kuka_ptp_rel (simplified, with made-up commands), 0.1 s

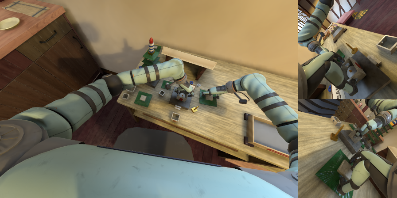R joints 26 57 -26 87 119 -84 -50, 442 -312 15, 0 0 -100, 10 99 0, 31, tips 13 9 91, 13 70 91, 5 36 62. L joints 64 8 -59 72 96 -76 -20, 417 -143 53, -1 2 -100, 23 97 2, 33, tips 13 -8 94, 13 -69 93, 5 -38 53. Torso joints 239. Base. Head 8 58. Camera 126 8 581, 41 8 -91, 14 -99 -2

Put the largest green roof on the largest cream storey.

L: GRIP(17.7)
